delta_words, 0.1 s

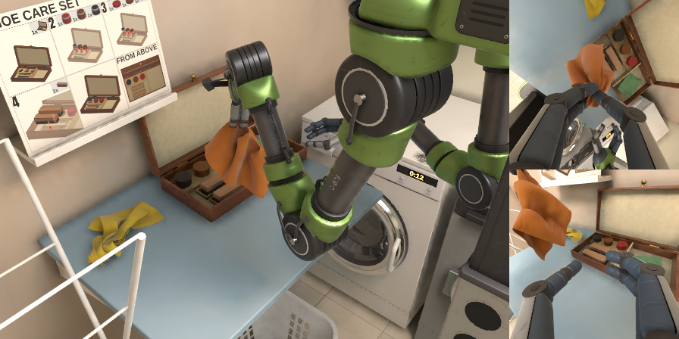R 151 715 1133, -95 31 10, 11 0 99, 35, tips 0 -27 146, 12 25 147, -12 25 146. L -45 583 1004, -12 96 25, -6 -26 96, 0, tips 0 6 146, 12 -3 147, -12 -6 148. Base. Camera 1815, 0 59 81, 100 1 0

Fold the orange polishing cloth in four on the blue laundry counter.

R right 0t500501500i500500499m500500500 L down 10 near 10 cw 8 tipleft 6t500472483i500520488m500525486 B500500500
